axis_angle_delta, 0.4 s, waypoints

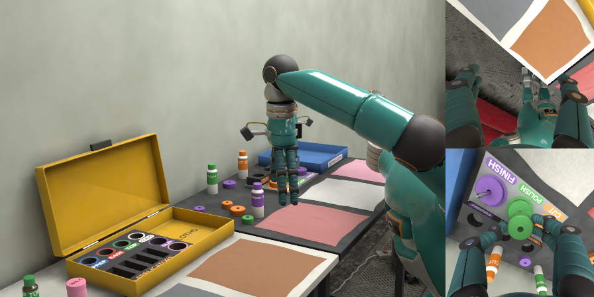R 324 -554 105, 0 0 -100, 1 100 0, 38, tips 0 -28 146, 12 27 147, -12 27 147. L 502 208 247, 0 0 -100, 0 -100 0, 126, tips 0 75 145, 12 -74 147, -12 -74 147. Base. Camera 708 1255 597, -8 -97 -24, -100 9 -3

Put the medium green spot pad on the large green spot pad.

right position: 0.0 0.0 -1.5; gripper: 3.5; thumb: 0.0 0.2 0.0; index: 0.0 -0.1 0.0; middle: 0.0 -0.2 -0.1
base: 0.0 0.0 0.0
